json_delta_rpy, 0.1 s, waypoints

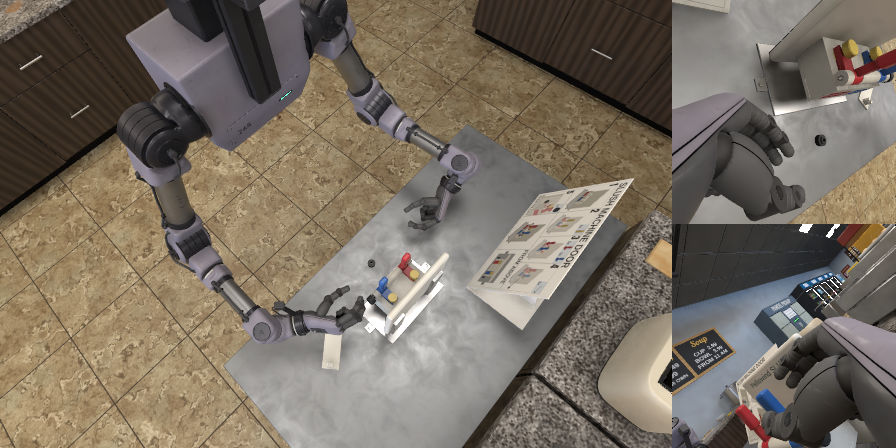R 451 -126 1043, 0 100 0, 96 0 28, 34, tips 15 22 124, 23 71 125, 5 71 125, -11 40 66, -27 38 59. L 392 190 943, -61 -73 -31, -71 32 63, 30, tips 15 -24 125, 22 -69 125, 5 -69 125, -11 -40 66, -27 -37 60. Base. Camera 640 -277 2010, -34 25 -91, 71 70 -7

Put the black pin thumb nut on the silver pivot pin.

{"right": {"position": {"x": 0.1, "y": 0.1, "z": 0.1}, "rotation": {"roll": 0.0, "pitch": 0.2, "yaw": 0.1}, "thumb": {"thumb_x": 0.1, "thumb_y": 0.1, "thumb_z": 0.0}, "index": {"index_x": 0.3, "index_y": -0.4, "index_z": 0.0}, "middle": {"middle_x": 0.0, "middle_y": -0.6, "middle_z": -0.1}, "ring": {"ring_x": -0.2, "ring_y": 0.0, "ring_z": 0.1}, "little": {"little_x": -0.1, "little_y": 0.3, "little_z": 0.1}}, "left": {"position": {"x": -5.6, "y": -1.4, "z": -3.6}, "rotation": {"roll": 2.6, "pitch": -20.4, "yaw": -12.0}, "thumb": {"thumb_x": 0.1, "thumb_y": 0.0, "thumb_z": 0.0}, "index": {"index_x": 0.1, "index_y": 0.2, "index_z": 0.0}, "middle": {"middle_x": 0.0, "middle_y": -0.1, "middle_z": 0.0}, "ring": {"ring_x": -0.1, "ring_y": 0.0, "ring_z": -0.7}, "little": {"little_x": 0.0, "little_y": 0.0, "little_z": 0.1}}, "base": {"forward": 0.1, "left": -0.4, "turn_left": 0.0}}
